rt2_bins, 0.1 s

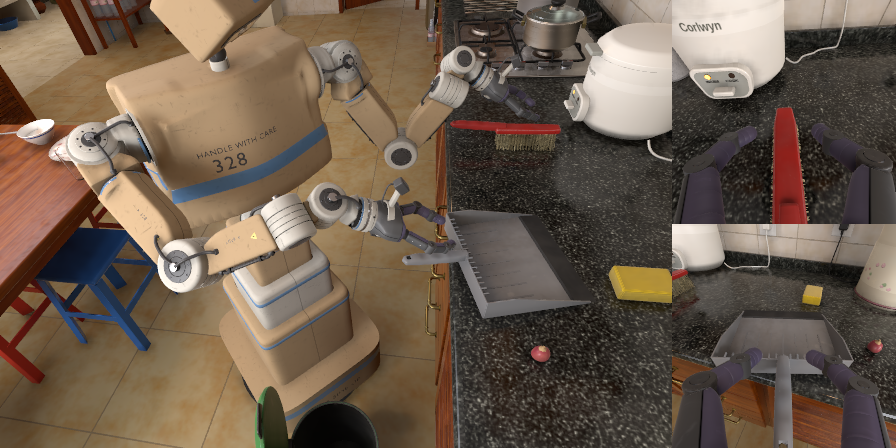R 496 181 999, 46 78 -42, 86 -50 0, 46, tips 0 -31 146, 0 31 147. L 324 679 990, 61 59 -53, 70 -72 0, 57, tips 0 37 146, 0 -37 146. Camera 852 -250 1557, -63 36 -69, 57 81 -10

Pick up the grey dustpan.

0 130 131 120 127 128 129 161 128 128 128 128 128 128 128 128 128 128 128 128 139 128 128 128 128 128 128
